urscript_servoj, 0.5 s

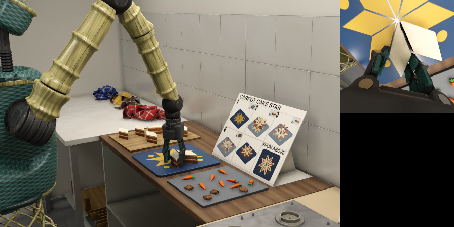R joints 147 8 2 122 -17 -26 -28, 617 -248 43, 0 0 -100, 65 -76 0, 50. Torso joints 590. Base. Camera -272 -1744 677, 49 84 -25, 86 -51 -4
servoj([2.5703, 0.1348, 0.0272, 2.1356, -0.2936, -0.4498, -0.4924])
rq_move(140)
set_torso([0.590])
set_base([0.000, 0.000, 0.0000])

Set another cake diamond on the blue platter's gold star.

servoj([2.6190, 0.1419, 0.0317, 2.1357, -0.2889, -0.4972, -0.4964])
rq_move(136)
